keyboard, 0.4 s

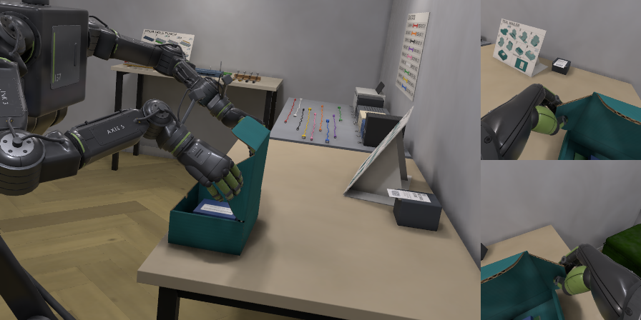R 27 361 1133, 53 71 47, 66 1 -76, 0, tips 16 38 124, 26 49 125, 5 50 126, -12 51 121, -28 49 110. L 87 357 1450, 32 71 -62, -89 0 -46, 0, tips 15 -39 124, 23 -51 125, 4 -52 125, -12 -53 122, -27 -50 109. Base. Camera 1293, 3 26 97, 99 -11 0

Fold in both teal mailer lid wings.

R> a11 w23 e16 thumb 2 0 -1 index 0 -2 -1 middle 0 1 0 ring -1 1 0 L> a20 r1 s18 q16
